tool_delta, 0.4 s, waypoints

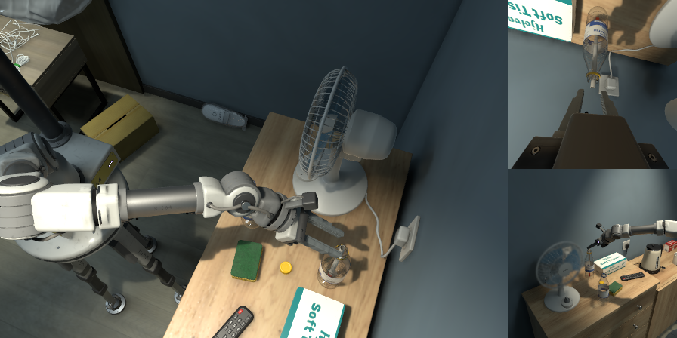R 133 782 269, 75 64 -15, 20 0 98, 32. Camera 1032, -3 87 49, 100 4 0

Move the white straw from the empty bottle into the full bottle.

R484500435500500500500
